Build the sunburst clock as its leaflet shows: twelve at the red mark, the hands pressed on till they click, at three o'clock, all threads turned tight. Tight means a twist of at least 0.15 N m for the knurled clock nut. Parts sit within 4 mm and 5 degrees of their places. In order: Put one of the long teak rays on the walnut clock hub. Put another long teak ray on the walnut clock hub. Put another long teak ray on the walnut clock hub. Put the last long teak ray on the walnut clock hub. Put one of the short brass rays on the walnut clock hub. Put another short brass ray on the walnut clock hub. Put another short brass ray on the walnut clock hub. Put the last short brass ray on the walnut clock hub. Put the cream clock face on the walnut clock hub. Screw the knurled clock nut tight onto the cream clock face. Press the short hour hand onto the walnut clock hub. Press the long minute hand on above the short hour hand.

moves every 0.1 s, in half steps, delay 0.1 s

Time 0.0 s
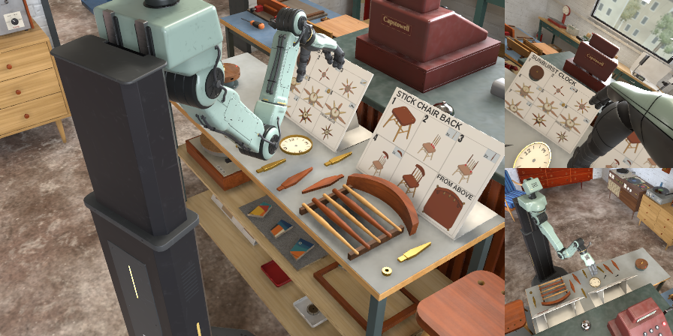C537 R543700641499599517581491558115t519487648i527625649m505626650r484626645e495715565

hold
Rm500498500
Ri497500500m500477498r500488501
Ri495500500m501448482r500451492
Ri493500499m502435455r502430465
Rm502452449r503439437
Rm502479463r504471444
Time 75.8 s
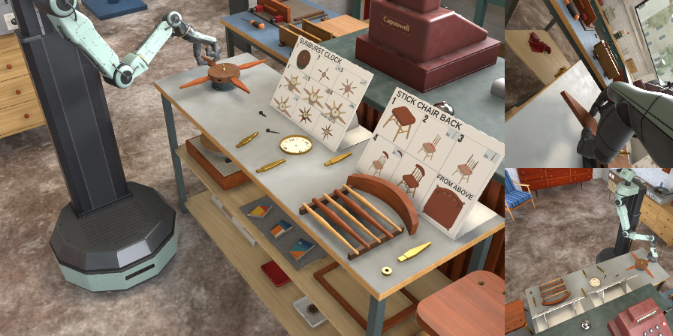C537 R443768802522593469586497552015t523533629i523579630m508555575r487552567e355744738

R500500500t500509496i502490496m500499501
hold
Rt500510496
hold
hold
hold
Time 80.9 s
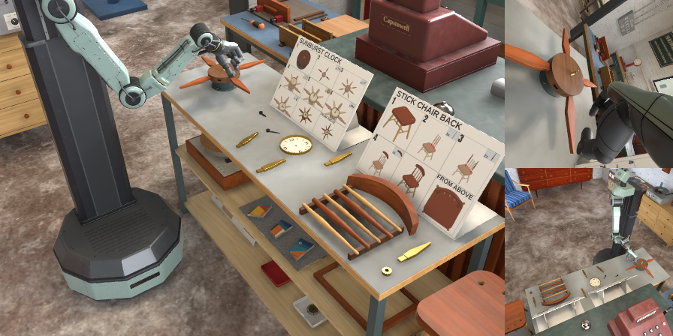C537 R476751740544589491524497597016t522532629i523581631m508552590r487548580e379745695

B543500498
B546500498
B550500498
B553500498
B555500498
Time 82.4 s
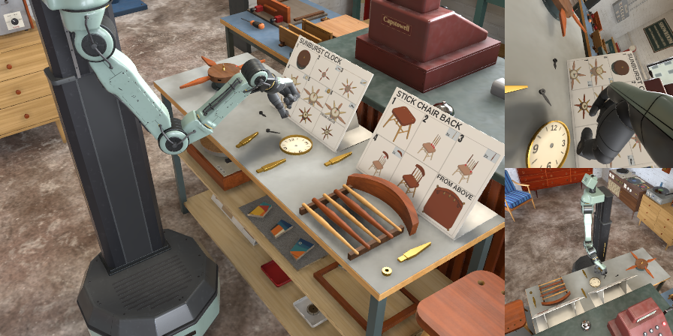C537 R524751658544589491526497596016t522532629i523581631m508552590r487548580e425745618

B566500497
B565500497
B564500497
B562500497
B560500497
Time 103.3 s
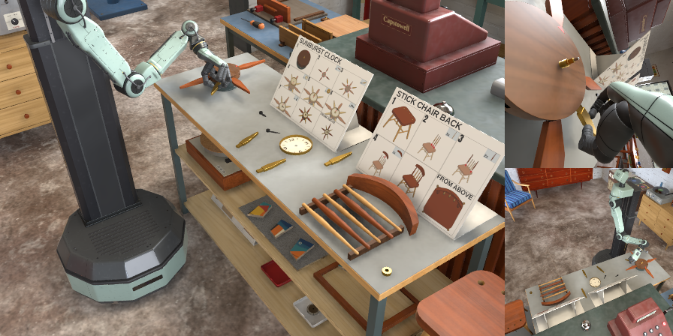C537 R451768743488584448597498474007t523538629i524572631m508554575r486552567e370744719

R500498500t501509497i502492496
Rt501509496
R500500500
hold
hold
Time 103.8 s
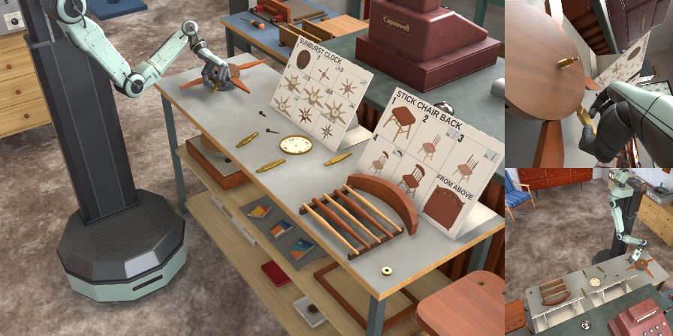C537 R451768743488584448597498474006t522538629i525572631m508554575r486552567e370744719

hold
R498500496t501506498i500494497
R497500492t501507497i500493496
Rt501506498i500494497
R498500496
hold
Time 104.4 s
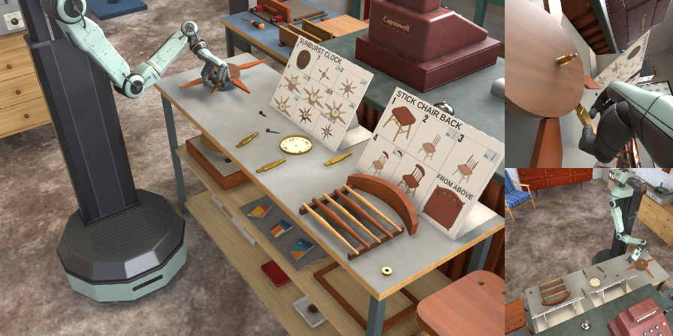C537 R451768742488585448597498475006t522538629i524572630m508554575r486552567e370745718

hold
hold
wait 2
R475518471502496500500
R454534444504494500500
R458534449t501507497i501493497
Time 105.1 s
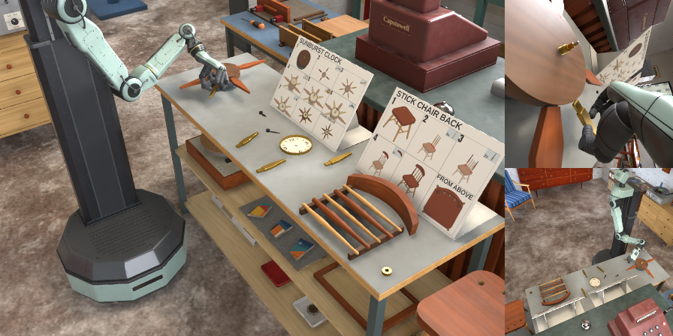C537 R447771738489585448597498476006t522538629i524572631m508554575r486552567e367746715

R473526469502498500500t501509496i501492496
R489524489500498500500t501508497i501493497
R498522498t501506497i501494497
R500518500
R500516500
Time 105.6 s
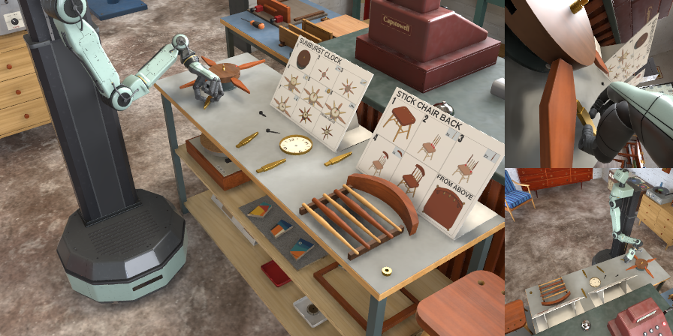C537 R443778732490586449598498478006t523538629i524572630m508554575r486552567e359751706

R500514500i501494498
R500510500
R500504500
Rt501505498i501496498
R500500500t500501499i500498499
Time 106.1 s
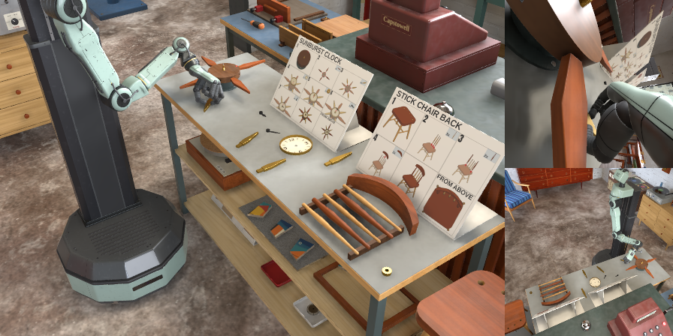C537 R442781732490586449598498478006t523538629i524573631m508554575r486552567e358751706

Rt500499500i500500499
Ri500501500
Rt500499500
Ri500501500
Rt500496501i499503500
Rt500493500i499508499m500499504r500499504
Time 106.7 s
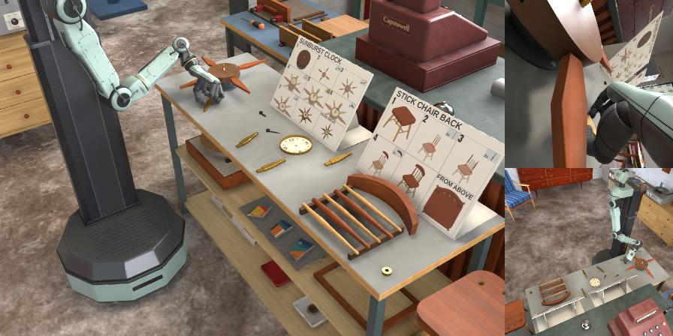C537 R443781732490586449598498478010t523536629i524575631m508554575r486552567e358751706

Rt500494500i499507500m500498508r501497507
Rt500498500i500504500m500498509r501497509
Rt500501500m500499508r501498508
Rt500502500m500500506
Rm500501504r500500503
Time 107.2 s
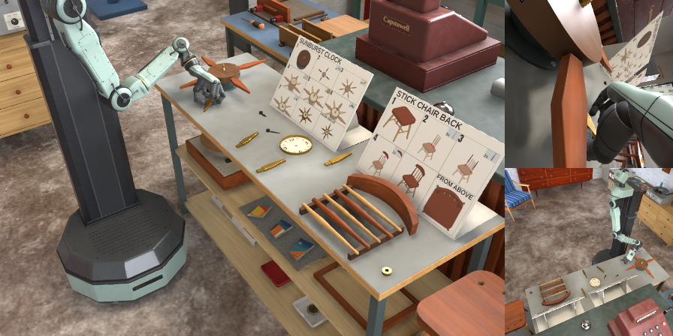C537 R443781732490586449598498478017t522531629i523581631m508552586r487548577e358751706

hold
Rm500500501
R500496500m500500501r500500501
R500476500502500500500
R500456498504500498500
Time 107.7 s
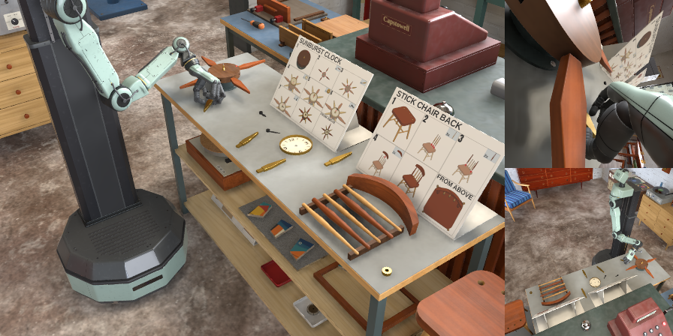C537 R442780732490586449598498478016t522532629i523581631m508552589r487548579e358751706

R498462496512500497500
R497478494523500495500
R497490490529500493500
R497496490531500493500
R499498490533500492500
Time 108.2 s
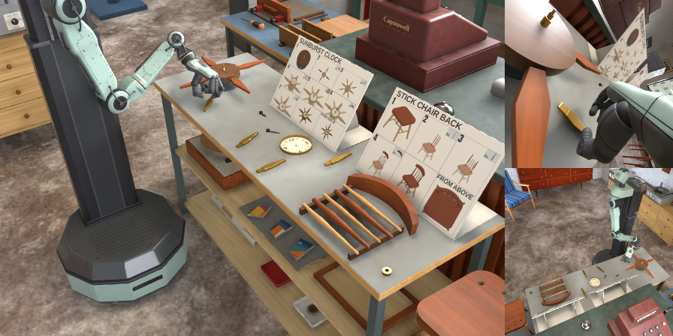C537 R442773731495595469598498478016t522532629i523581631m508553590r487548580e355752700

R499498490533500492500
R497498490533500492500
R497498492533500492500
R497500492533498492500
R497500490533498492500
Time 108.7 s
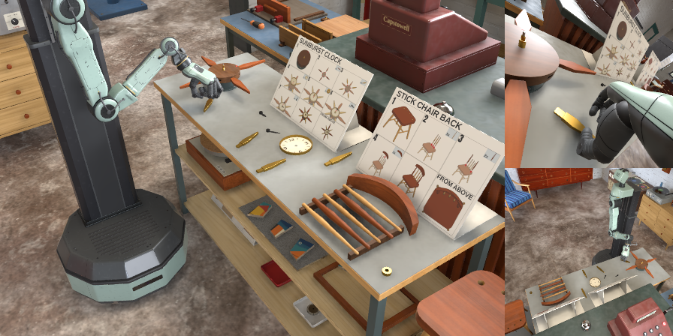C537 R442773730502600501598498478016t522532629i523581631m508553590r487548580e345754691

R497500490533500492500
R497500490533500492500
R497500490533500492500
R497502492531500491500
R499502494525500493500
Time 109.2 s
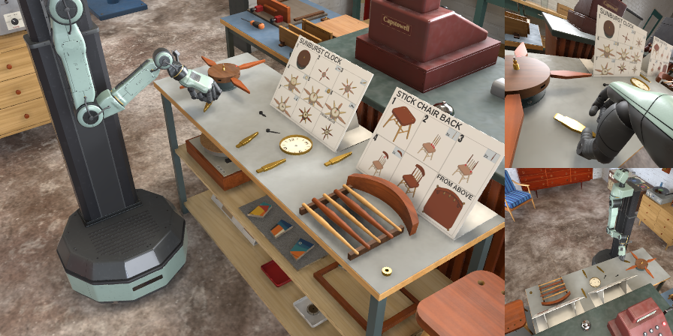C537 R442773729508595529598499478016t522532629i523581631m508553590r487548580e335754685

R499500494519500494500
R498500496510500497500
R498502498504502498500
hold
R500500500500500500500
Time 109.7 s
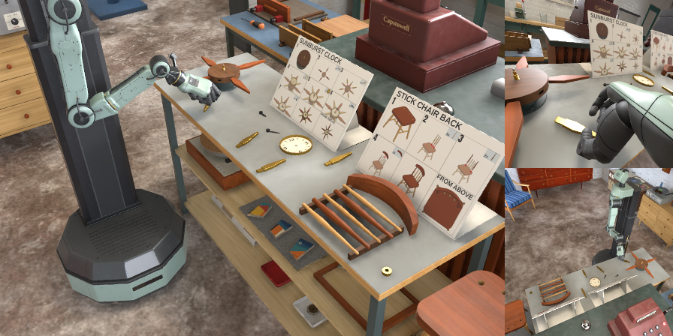C537 R442773728511591540597498478016t522532629i523581631m508553590r487548580e329754683

hold
hold
hold
R504516515
R507530529502502500500
R507534529
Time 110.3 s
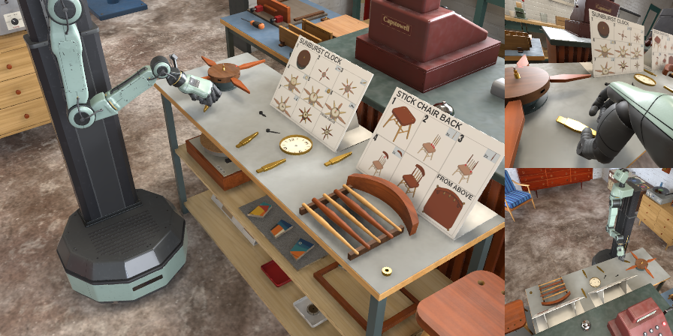C537 R442775731511591540597498478016t522532629i523581631m508553590r487548580e329754683

R504532519
R501528510
R500524504
R500516500
hold
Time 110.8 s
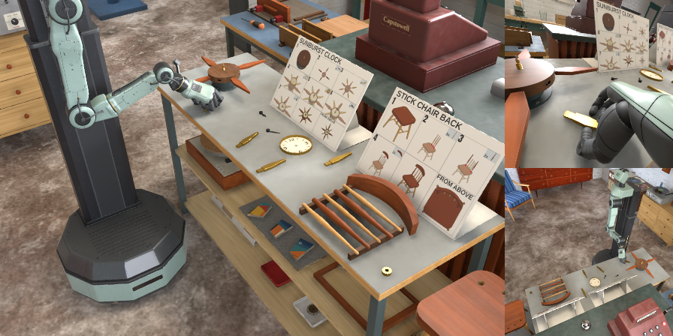C537 R443782734511590541597498477016t523532628i523581631m508553590r487548580e329754683

hold
Rt499501501i500498500
Rt499504501i500495500
Ri500495500
Rt499504500i500495500
Rt499503500i501495500
Ri501495500
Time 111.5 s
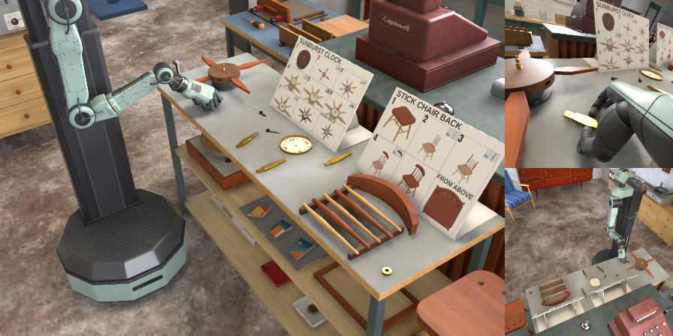C537 R443782734511590541597498477010t523535628i523576631m508553590r487548580e329754683

Rt499502500i501495500
Rt499498500i500499499
Rt499503499i500496498m500500498r500500499
Rt500508497i501492496m500499496r500500496
R500502500t500512496i502489495
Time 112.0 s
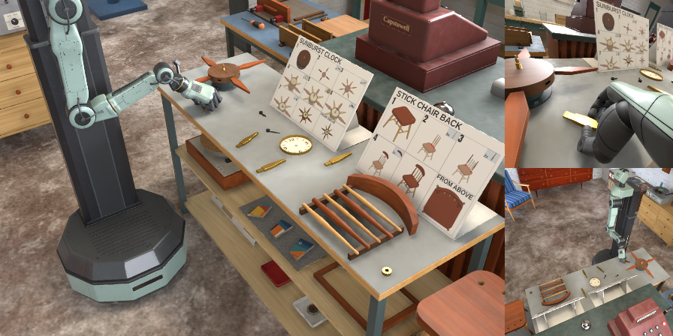C537 R443782734511590541597498477008t523535628i524572630m508553589r487548579e329754683

R500494500i502490495m500500496r500500496
R500482500t500512496i502488495m500500496r500500497
R500468500t500508497i501491496m500500496r500500497
R500460500t500505499i501494498m500500496r500500497
R500474500t500505498m500500496r500501497
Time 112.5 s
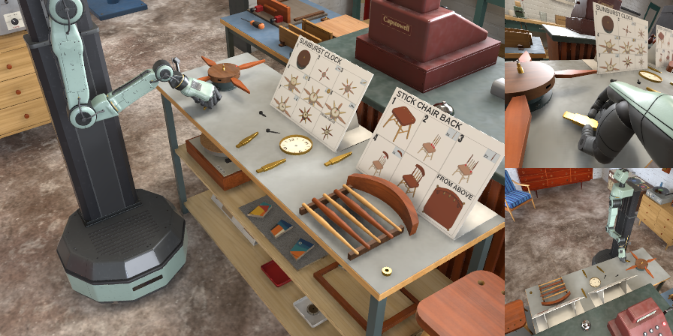C537 R443779734511591541597498477006t523537628i524571631m508552583r487548574e330754683

Rm500500496r500501497
Ri501494497m500500497r500501497
hold
R504494500m500501498r500501498
R521474512500504500500
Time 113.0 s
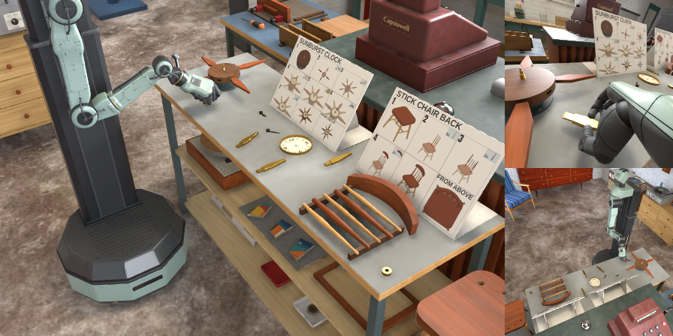C537 R443775734511591541597498477006t523537628i524571631m508552577r487550569e331754684

R537456526500508502500
R534464534t501506498m500501499r499502499
R522486533500502500500t501507497i501492496m500501500
R511498525t501508496i502491495
R506502521t501505498i501494497
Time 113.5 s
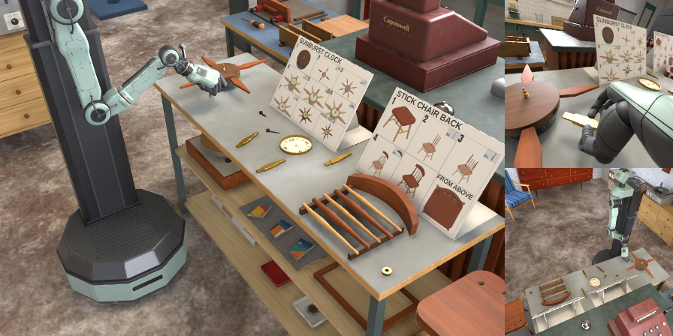C537 R450769742512591540596499473007t523537628i524571631m508554576r486552567e343754688

R503502512
R501502506
hold
hold
hold
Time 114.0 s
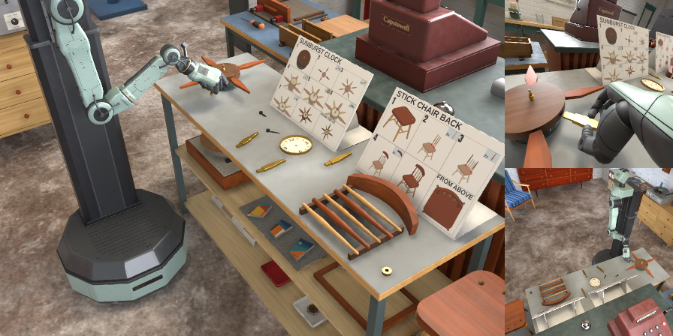C537 R451769744513591541596499473007t523537628i524571631m508554576r486552567e343754689

hold
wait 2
R502498504500498500500
R501498506
R502500504
R502500504
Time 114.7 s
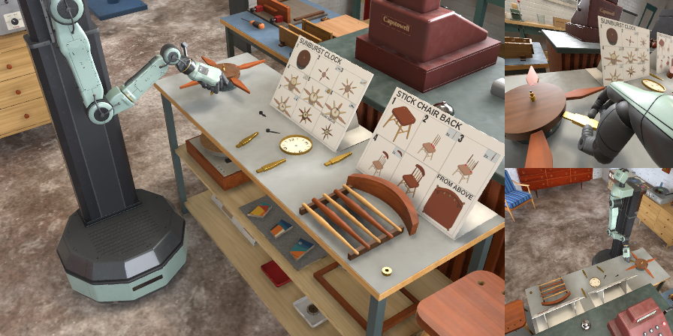C537 R451769745512591541597499474007t523537628i524571631m508554576r486552567e344754689

R502500504
R500500504
R500500504
R502500504
R502500504
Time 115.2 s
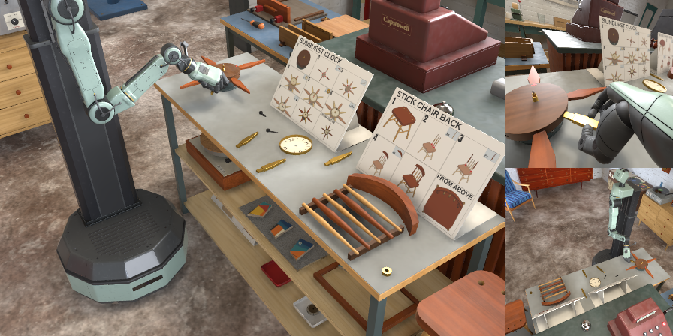C537 R451769746512591541597499474007t523537628i524571631m508554576r486552567e344754690

R502500504
R501500506
R501500508
R503500510
R503498512
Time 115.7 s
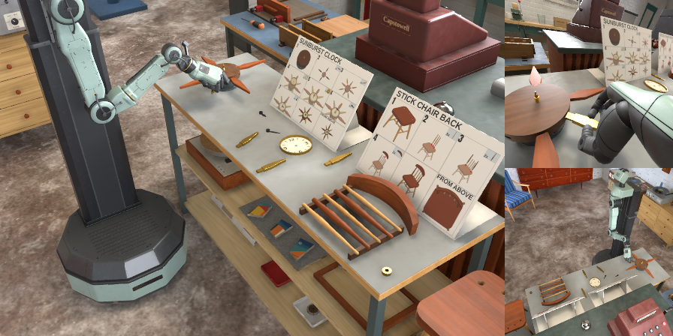C537 R452769747512591541597499474007t523537628i524571631m508554576r486552567e345754690

R503498510
R503500510
R501500508
R501498508
R501500508
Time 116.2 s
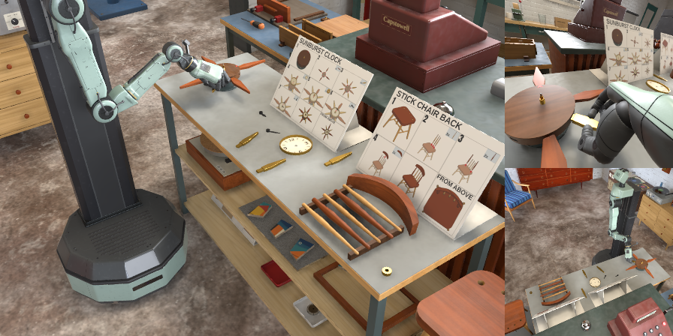C537 R452769751512591541597499474007t523537628i524571631m508554576r486552567e347754692

R501500506
Rt501506498
Rt501507497i501492496
Rt502508497i502491495
Rt502509497i502490495
R500500500t502510496
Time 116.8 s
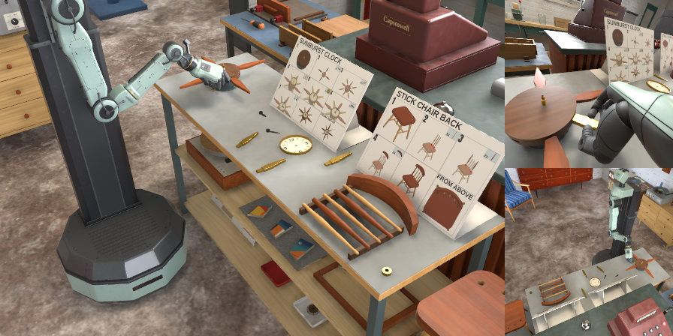C537 R453769751512590541597499474007t523537628i524571631m508554576r486552567e348754692

hold
hold
hold
R500500500
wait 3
Rt501507497i501493496
Rt500502499i500498499
Rt500499500i500501500
hold
Rt500498500
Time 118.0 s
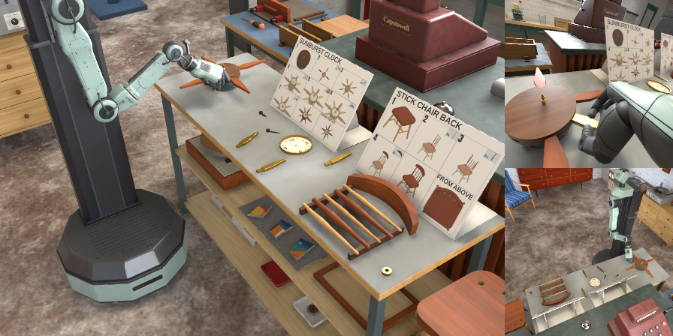C537 R453769751512590541597499474008t523537628i524573631m508554576r486552567e347754692

Ri500501500
Rt500496500i500503499
Rt500492501i499509499m500499504r500498504
Rt500495500m500498508r500499506
Rt499499500i499505500m500498509r500499506
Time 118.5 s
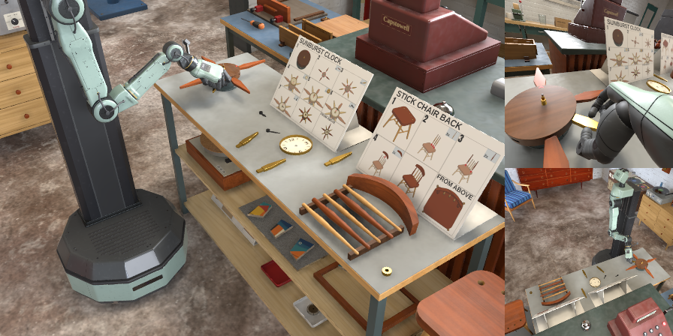C537 R453769751512590541597499474019t523529629i523580630m508553580r486551570e347754692

Rm500500508r500499507
Rt499502500i500499500m500501506
Rr501498505
Rt500501500
Rm500500501
R500494500r500500501
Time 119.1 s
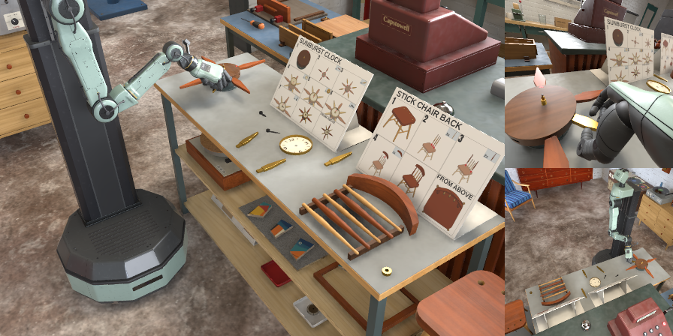C537 R453769751512591541597499474017t522531629i523581630m508553589r487548579e347754692

R502472498
R505456489498502502500
R515466457496508504500
R526482429495512506500
R530492413493514505500
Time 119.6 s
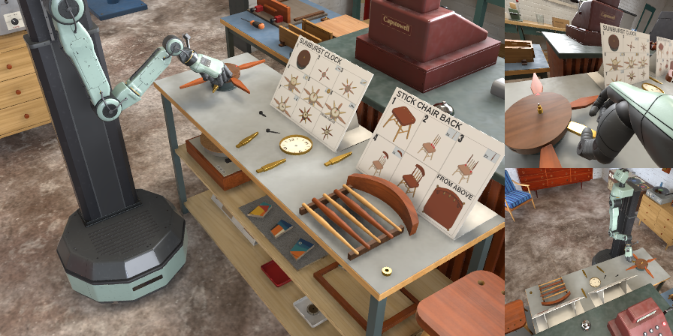C537 R455762745512591538595500470016t522532629i523581630m508553589r487548580e352753693

R533498407491514505500
R533500403491516505500
R533500403491516505500
R533500403491516507500
R535500403491516505500
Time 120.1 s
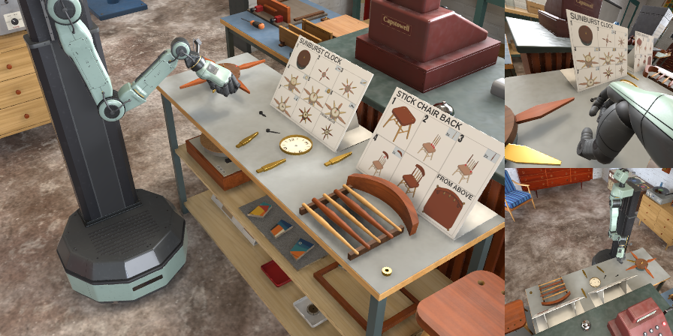C537 R463761721512594532591502459016t522532629i523581630m508553589r487549580e356753691

R533500405489518505500
R533498405489518505500
R533498405491516505500
R533500403491516505500
R535500403491516505500
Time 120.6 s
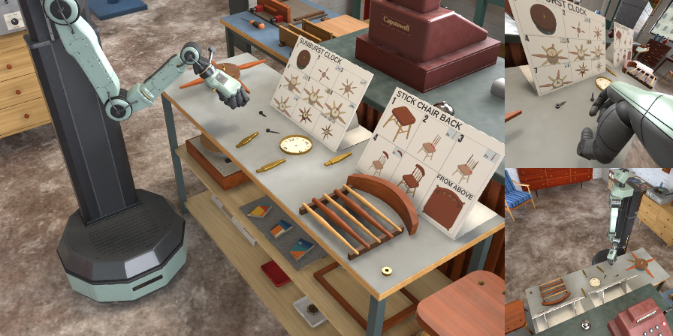C537 R473761694511597523583503445016t522532629i523581630m508553589r487549580e365751689

R535500405489516505500
R533500405489516505500
R533502405491516505500
R533506405491516505500
R533508405489516505500
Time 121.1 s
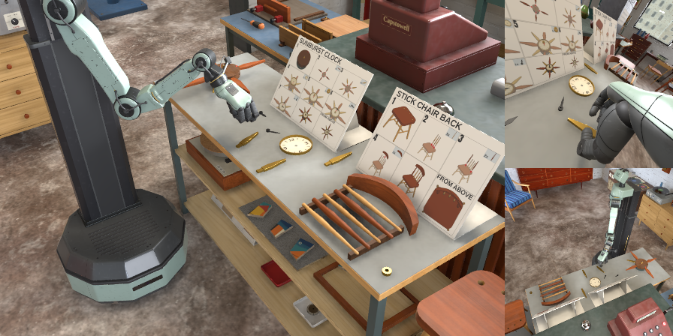C537 R482762668509599514574503433016t522532629i523581630m508553589r487549580e377747683

R535512405489516505500
R535518407491516505500
R533522407492516503500
R533524407492516503500
R532526411491516505500
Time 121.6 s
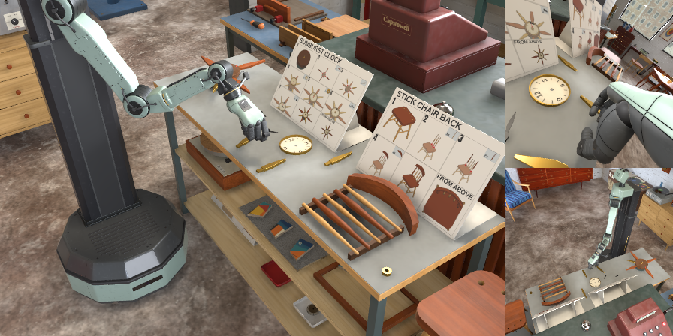C537 R492767638504600506562502422016t522532629i523581630m508553589r487549580e391739674

R530526415490514503500
R526522431492512501500
R520516450494510501500
R511508473
R505504489
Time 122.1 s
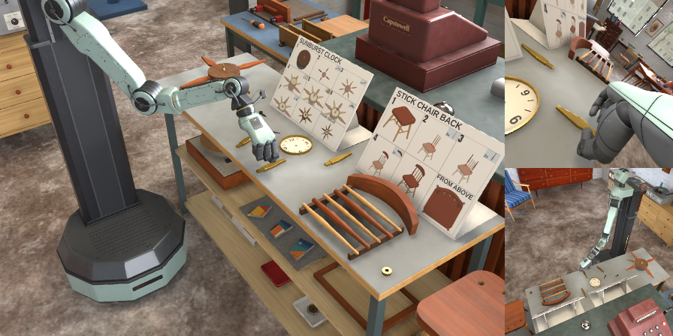C537 R499772619500600500553499415016t522532629i523581630m508553589r487549580e399733668

hold
hold
hold
hold
hold
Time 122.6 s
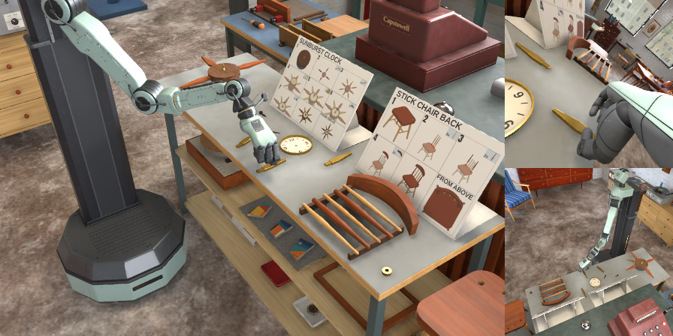C537 R500773618501600499553499415016t522532629i523581630m508553589r487549580e399733668

R509516507
R519530512498502502500
R519534512
R513530508
R506526505
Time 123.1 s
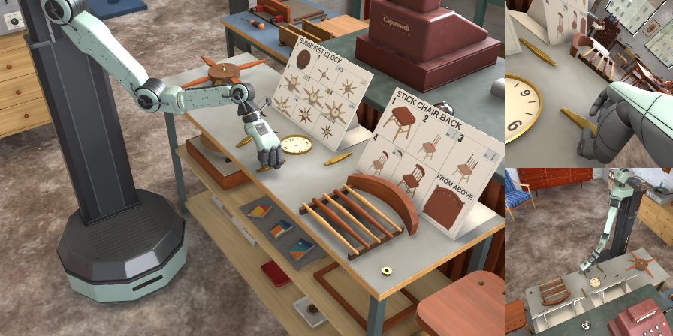C537 R503779621500600498552498415016t522532629i523581630m508553589r487549580e401732669

R500522500
R500514500
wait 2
Rt500501501i500499501
Rt500505501i500496501
Rt500505500
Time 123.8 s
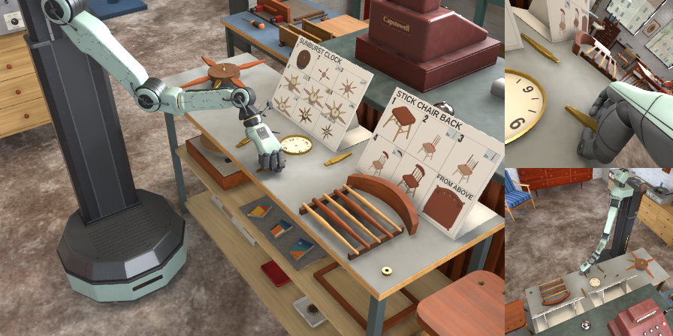C537 R503782621501600498552498415015t522533629i523580630m508553589r487549580e401731669

Ri500495500
Ri501495500
Rt500501500
Rt500502500i500496500
Rt501500500i500499500
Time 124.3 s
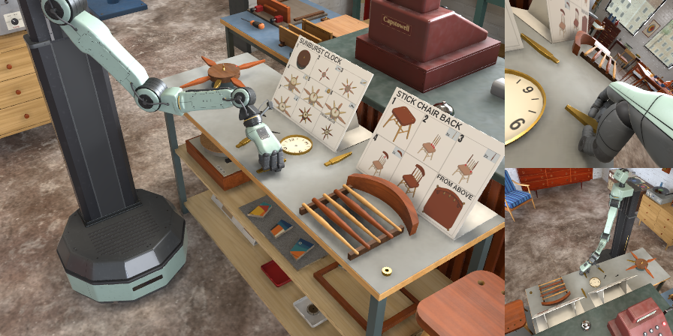C537 R504782621501600498552498415007t522537629i524573630m508553589r487549580e401731669

Rt501504498i501495498m500500497r500500497
Rt502509496i502491496m500500496r500500496
R498502500t501510495i502490495
R498494502t501512495i502488495m500500496r500500497
R500482500m500500496r500500497
R500466500t500508497i501491496m500500496r500500497
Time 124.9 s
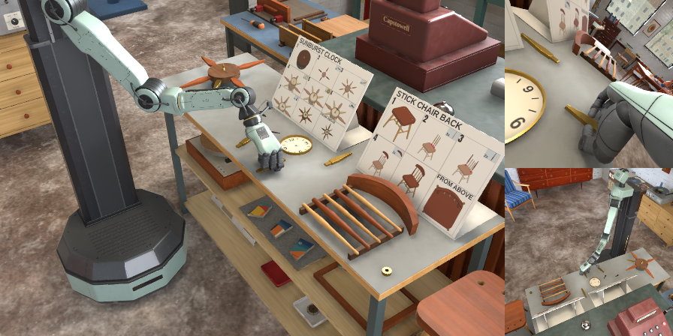C537 R503782621500600498552498415006t522538628i525573630m508553584r487549575e401732669

R500460500t500504498i500495497m500500496r500500497
R500474500m500500496r500501497
Ri501495498r500501497
Rt501505498m500500497r500501497
hold
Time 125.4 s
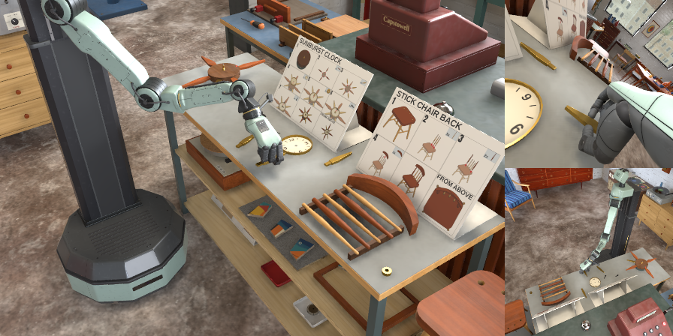C537 R503775621500600498552498415006t522537628i524573630m508553578r487550570e401731669

R497496506500498500500m500501498r500501498
R491478541500494500500
R487460577500492500500
R485452595500490500500i501494497r500501499
R483452597500490500500t500507498i501493497
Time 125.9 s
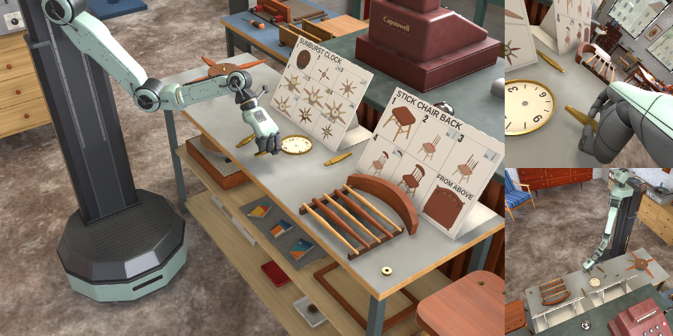C537 R501768635501600498557497418007t522537628i524572631m508554576r487551568e398735675

R483452597502488502500t501508497i502492496
R483454595502488502500t501509496i502491495
R483456597502490502500t501511496i502490495
R483460599502490502500t501512495i501488494
R482464601500488502500
